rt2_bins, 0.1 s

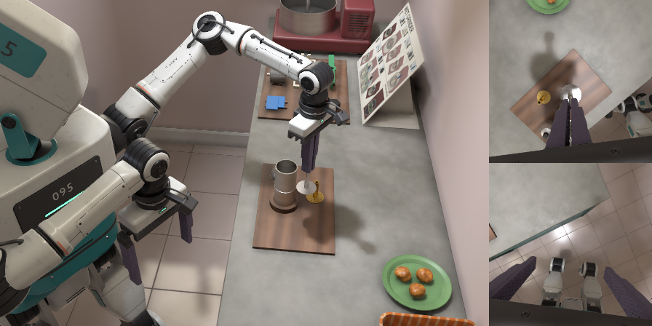R 368 61 266, 0 0 -100, 0 -100 0, 128. L 407 518 225, 1 0 -100, 0 -100 0, 5. Base. Camera 941 -350 1122, -49 57 -66, 76 65 0

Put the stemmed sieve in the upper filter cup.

0 128 128 128 128 128 128 0 113 133 133 128 128 128 255 128 128 128
